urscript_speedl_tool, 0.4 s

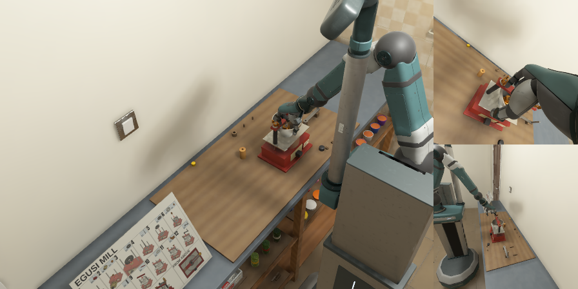R 176 1129 1189, 0 100 0, -65 0 76, 41, tips 16 8 124, 14 85 125, 6 43 74. Base. Camera 1378, -6 71 70, 100 8 0

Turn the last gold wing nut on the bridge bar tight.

speedl(in_tool([0.033, 0.014, 0.001, 0.01, 0.00, -0.06]), a=5)
rq_move(153)
set_thumb([0.000, 0.000, 0.000])
set_index([0.003, 0.000, 0.002])
set_middle([0.000, 0.000, 0.000])
set_base([0.000, 0.000, 0.000])
